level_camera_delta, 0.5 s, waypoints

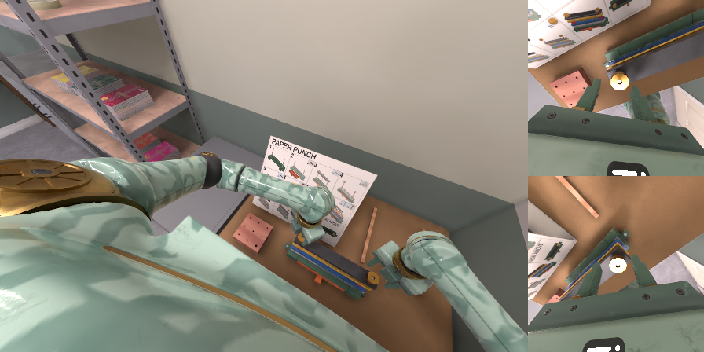R 344 587 96, 0 100 0, 46 0 -89, 53. L 126 589 216, 0 100 0, 38 0 -93, 53. Base. Camera 787, 0 78 62, 100 0 0

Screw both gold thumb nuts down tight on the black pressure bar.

R528478518500500500500 L448458514500500500500 B500500499
